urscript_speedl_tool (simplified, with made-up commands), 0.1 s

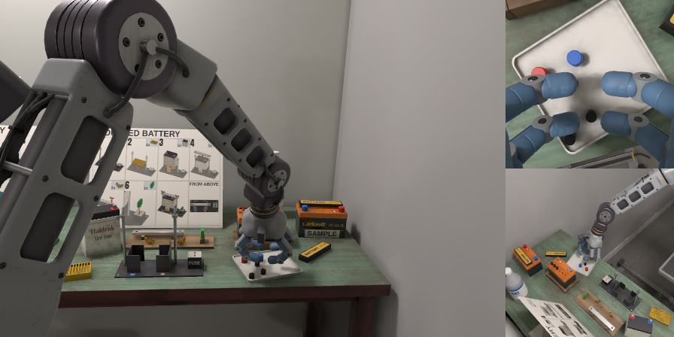R 43 416 822, 6 90 42, 99 0 -15, 17, tips 18 -16 130, 18 16 130, -18 16 131, -18 -16 131. Camera 454, 1 25 97, 100 -4 0

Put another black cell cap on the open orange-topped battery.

speedl(in_tool([0.000, 0.001, 0.000, 0.00, 0.00, 0.00]), a=5)
rq_move(220)
set_thumb([0.000, 0.000, 0.000])
set_index([0.000, 0.000, 0.000])
set_middle([0.000, 0.000, 0.000])
set_ring([0.000, 0.000, 0.000])
